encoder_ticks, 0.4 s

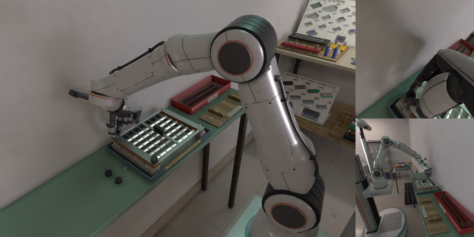R joints -11 20 103 -62 56 96, 695 4 946, 18 9 -98, 39 -92 -1, 8, tips 22 45 177, 22 85 179, 10 64 89, -15 61 80, -31 59 73. Torso joints 477. Base. Camera 2 470 1570, 53 -62 -58, -77 -64 -2
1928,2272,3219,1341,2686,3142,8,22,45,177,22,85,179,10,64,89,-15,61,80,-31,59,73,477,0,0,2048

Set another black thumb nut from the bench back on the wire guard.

1928,2277,3223,1337,2679,3153,0,23,53,175,23,76,177,9,64,90,-14,62,80,-30,59,73,477,0,0,2048
